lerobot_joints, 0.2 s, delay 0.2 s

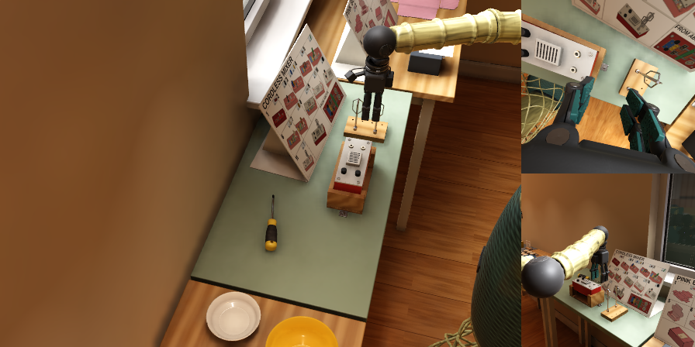R joints 107 79 80 119 -83 -94 27, 591 -442 191, -1 1 -100, 22 -97 -1, 56. Torso joints 625. Base. Camera 286 888 1393, 31 -60 -74, -91 -42 -4
{"j1.pos": 106.6, "j2.pos": 78.6, "j3.pos": 79.9, "j4.pos": 118.9, "j5.pos": -83.4, "j6.pos": -94.0, "j7.pos": 27.2, "grip.pos": 50, "t1.pos": 625.1, "forward.pos": 0.0, "left.pos": 0.0, "turn_left.pos": 0.0}

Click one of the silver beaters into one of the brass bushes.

{"j1.pos": 108.1, "j2.pos": 81.8, "j3.pos": 78.4, "j4.pos": 113.4, "j5.pos": -84.7, "j6.pos": -95.2, "j7.pos": 22.9, "grip.pos": 50, "t1.pos": 625.1, "forward.pos": 0.0, "left.pos": 0.0, "turn_left.pos": 0.0}
